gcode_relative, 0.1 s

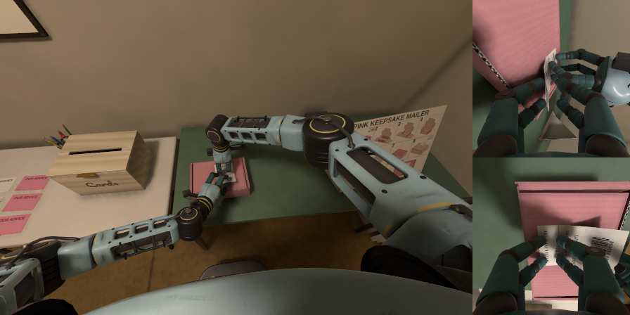R 513 -10 85, 1 0 -100, -100 -1 -1, 14, tips 18 -15 131, 19 15 131, -19 15 131, -19 -15 131. L 435 4 110, 78 -42 -47, 47 -11 87, 17, tips 19 16 131, 19 -17 131, -19 -16 131, -19 16 131. Base. Head -8 55. Camera 122 -9 703, 57 -8 -82, -14 -99 0

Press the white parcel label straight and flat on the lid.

T1 G91 G1 X0.0 Y0.0 Z0.0 A0.0 B0.0 C0.0 S19.3
T2 G91 G1 X0.0 Y0.0 Z0.0 A0.0 B0.0 C0.0 S17.3
